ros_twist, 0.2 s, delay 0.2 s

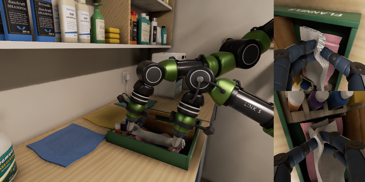R 625 183 79, 23 -45 -86, -14 -89 43, 1, tips 0 -9 143, 12 7 146, -12 11 145. L 461 188 71, 18 -45 -88, 12 89 -43, 2, tips 0 9 143, 12 -11 146, -12 -9 146. Base. Camera 371 696 386, 43 -86 -27, -89 -45 2

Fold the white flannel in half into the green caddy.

right_twist: {linear: {x: -0.003, y: 0.004, z: -0.002}, angular: {x: 0.00, y: 0.00, z: 0.00}}
right_gripper: {position: 0.000}
right_thumb: {thumb_x: 0.000, thumb_y: 0.000, thumb_z: 0.000}
right_index: {index_x: 0.000, index_y: 0.000, index_z: 0.000}
right_middle: {middle_x: 0.000, middle_y: 0.000, middle_z: 0.000}
left_twist: {linear: {x: 0.000, y: 0.000, z: 0.000}, angular: {x: 0.00, y: 0.00, z: 0.00}}
left_gripper: {position: 0.000}
left_thumb: {thumb_x: 0.000, thumb_y: 0.000, thumb_z: 0.000}
left_index: {index_x: 0.000, index_y: 0.000, index_z: 0.000}
left_middle: {middle_x: 0.000, middle_y: 0.000, middle_z: 0.000}
cmd_vel: {linear: {x: 0.000, y: 0.000}, angular: {z: 0.00}}
